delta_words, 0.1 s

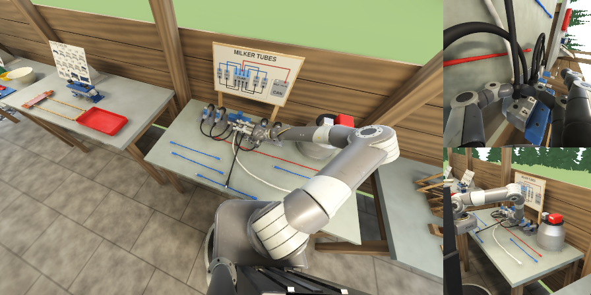R 142 791 637, -76 53 39, -49 -85 19, 10, tips 0 -18 157, 30 95 176, 0 15 160, -30 106 172. Base. Head 2 56. Camera 863, 0 83 56, 100 0 0

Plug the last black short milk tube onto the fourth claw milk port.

R right 0 close 10t500516491i500500500m500473483r500503497 B500500500 E500500
